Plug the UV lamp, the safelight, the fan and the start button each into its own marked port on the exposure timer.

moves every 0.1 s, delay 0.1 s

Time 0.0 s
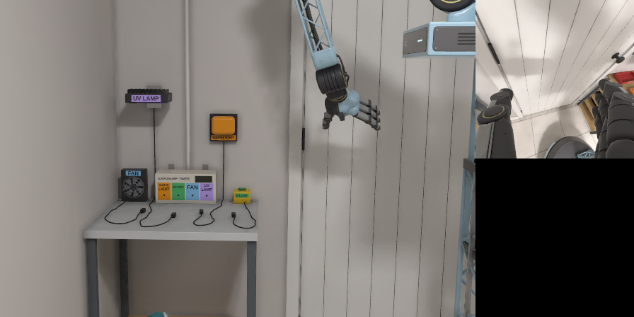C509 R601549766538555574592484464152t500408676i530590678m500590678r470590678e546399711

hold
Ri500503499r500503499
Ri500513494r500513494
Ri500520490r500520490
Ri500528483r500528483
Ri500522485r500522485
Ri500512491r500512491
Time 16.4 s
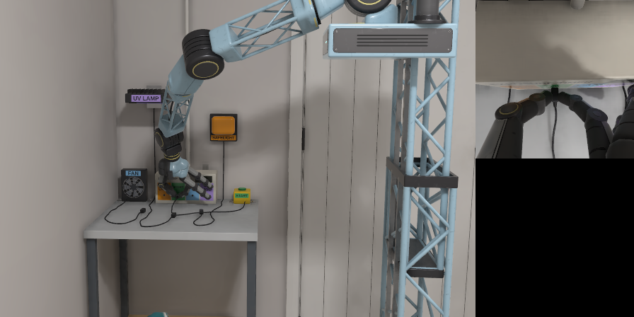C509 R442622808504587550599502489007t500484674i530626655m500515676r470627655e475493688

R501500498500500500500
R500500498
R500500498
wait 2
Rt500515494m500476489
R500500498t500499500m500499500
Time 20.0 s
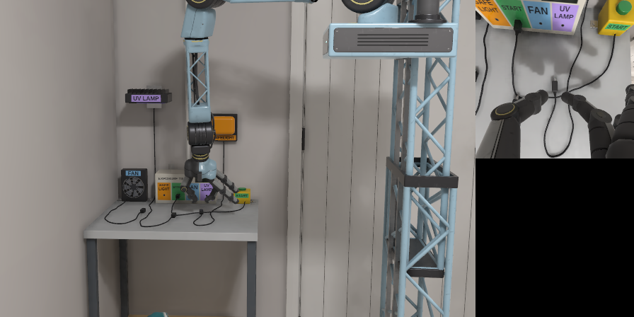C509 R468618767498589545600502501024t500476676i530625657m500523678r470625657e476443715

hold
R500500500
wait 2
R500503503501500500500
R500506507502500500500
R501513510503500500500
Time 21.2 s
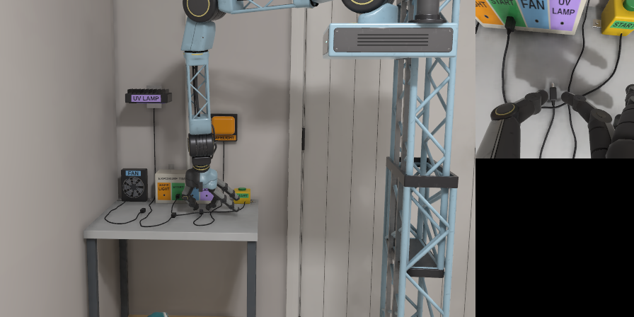C509 R469627771499587549600501501024t500476676i530625657m500523678r470625657e476454714

R501505500
hold
hold
hold
hold
R500499499t500503500m500497500
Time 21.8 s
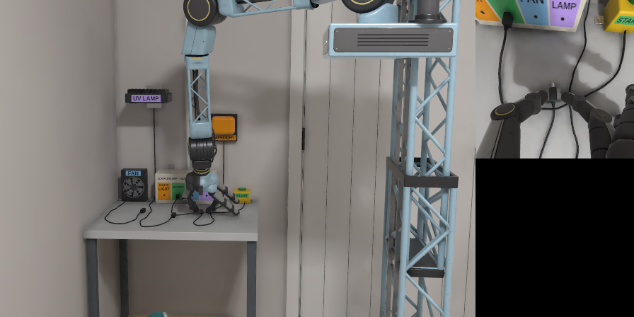C509 R469629771498587550600502501023t500476676i530625657m500523678r470625657e476456715

R500498499t500505500m500496500
R500497499m500496500
Rt500505500m500496500
R500500500t500505500m500496500
R500502500t500505500m500496500
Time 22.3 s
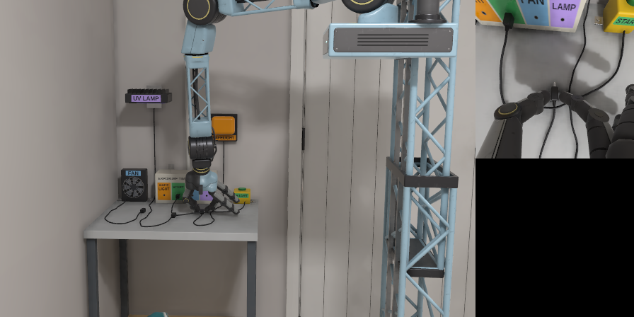C509 R469628771498587550600502501014t500481676i530625657m500518678r470625657e476455715

R500503500t500501500m500500501
R501504500t500511495i500497503m500483493r500498502
Rt500524489i500494505m500464481r500495505
R501501500t500532483i500493506m500453470r500491507
R501496501i500492506r500491507
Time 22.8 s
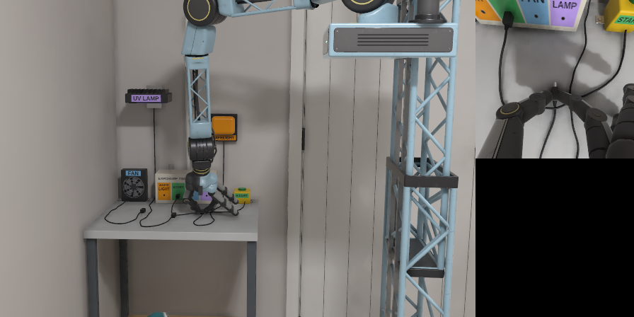C509 R468629771498587550600502501008t500484675i530620661m500515678r470619662e476456715

R501489503i500492506r500492506
R500479510500501500500i500492506r500492505
R500472518i500492505r500492505
R500469530500502500500i500492505r500492505e502474503
R500470538500503500500i500492505r500492505
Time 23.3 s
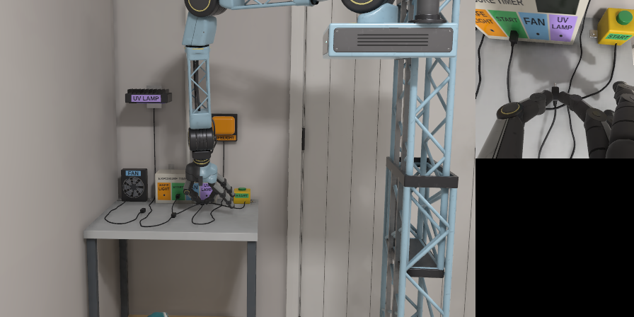C509 R469620776499587550600502500008t500484675i530609669m500515678r470608669e477449717

R494473544500504500500i500492505r500492505
R490477544500504500500i500492504r500493504
R487487530i500493503
R486496516500501499500
R485499509501501499500i500496502
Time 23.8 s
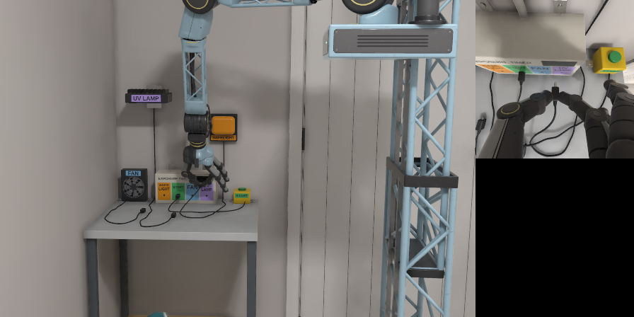C509 R465609796502587549600502494008t500484675i530597675m500515678r470598675e472449705

R482498507501501500500e484541445
R483497508501501500500e493531466
R485500510501501500500
R474503508501502500500
R462505505501503500500
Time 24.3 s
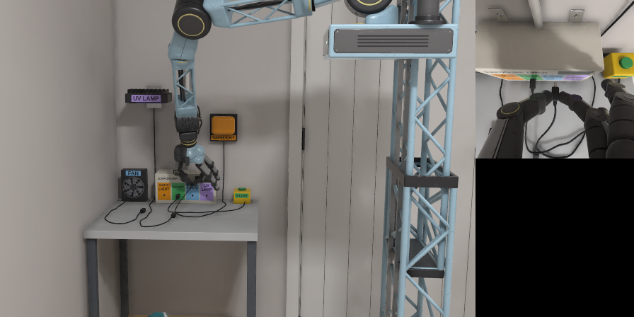C509 R456609800502587549600502492008t500484675i530594676m500515678r470598675e467464688

R455508503
R455511503
R460515502501500500500
R465517501
R476519501
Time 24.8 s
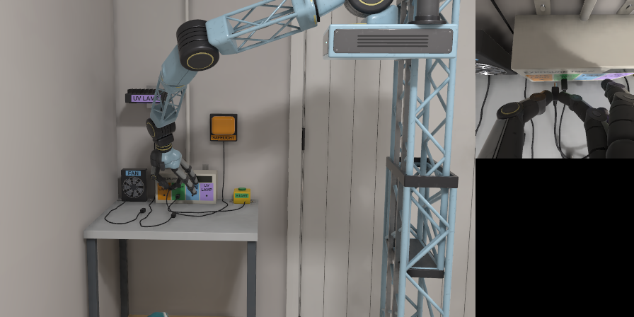C509 R432615801505586550599501489008t500484675i530594677m500515678r470598675e472491681

R487519503
R496516504
R498510503
R499505502
hold
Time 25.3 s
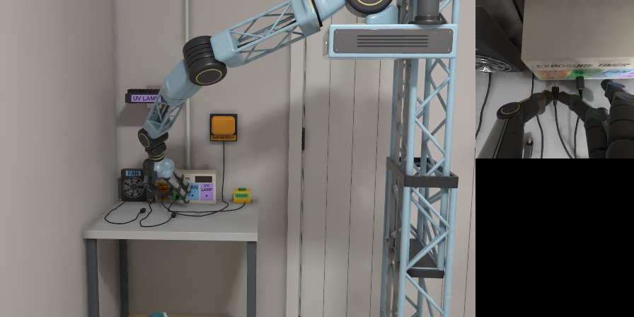C509 R428622803504586550599502489008t500484675i530594677m500515678r470598675e476498686

hold
hold
Ri500504498r500504497
Ri500517490r500516490
R500500500499500500500i500519489r500518489
Ri500518489r500518488
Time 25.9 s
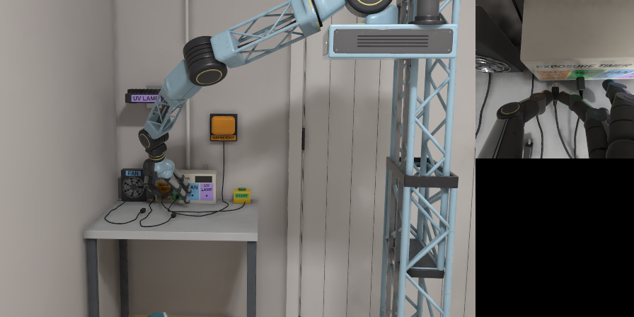C509 R428622803504586550599502490008t500484675i530599674m500515678r470603672e476498686

Ri500515489r500516488
Ri500512490
Ri500510492
Ri500505496
Ri500502498
